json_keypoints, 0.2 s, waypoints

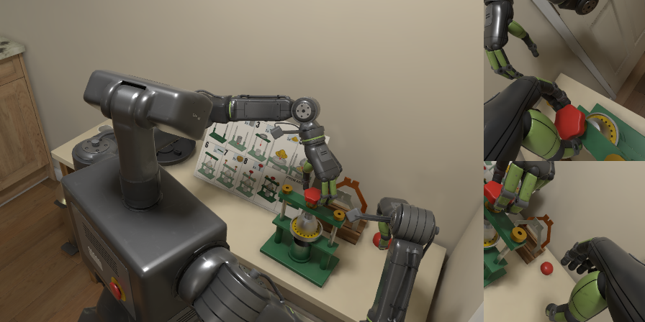R 498 -250 275, 21 5 -98, 80 56 20, 62, tips 15 8 124, 21 85 125, 4 85 125, -13 86 122, -28 88 109. L 486 -58 261, 0 0 -100, 19 98 0, 50, tips 16 -14 124, 24 -79 126, 7 -79 126, -10 -42 56, -22 -42 51. Base. Camera -222 -473 977, 56 55 -62, 73 -68 7
{"right": {"points": [472.8, -256.8, 392.2, 465.2, -273.5, 266.8, 530.7, -227.4, 283.3], "thumb": [14.7, 8.2, 124.0], "index": [21.0, 84.9, 125.1], "middle": [4.0, 85.0, 124.9], "ring": [-12.7, 85.9, 121.7], "little": [-27.8, 87.8, 109.4]}, "left": {"points": [486.0, -57.5, 380.6, 492.5, -23.5, 260.4, 479.3, -92.4, 260.7], "thumb": [15.9, -13.7, 124.4], "index": [24.3, -78.8, 125.6], "middle": [6.6, -78.9, 125.5], "ring": [-10.3, -42.0, 55.9], "little": [-22.2, -42.2, 50.6]}, "base": [0.0, 0.0, 0.000]}

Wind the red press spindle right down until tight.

{"right": {"points": [472.8, -256.6, 392.2, 465.1, -273.6, 266.8, 530.7, -227.4, 283.3], "thumb": [14.8, 7.8, 123.9], "index": [21.0, 85.2, 125.0], "ring": [-12.7, 85.3, 121.7]}, "left": {"points": [486.1, -57.7, 380.3, 482.8, -17.3, 260.2, 489.2, -98.7, 260.4], "thumb": [15.9, -8.1, 124.5], "index": [24.3, -84.9, 125.6], "middle": [6.6, -85.1, 125.5], "ring": [-10.3, -41.0, 58.4], "little": [-21.7, -41.2, 53.1]}}
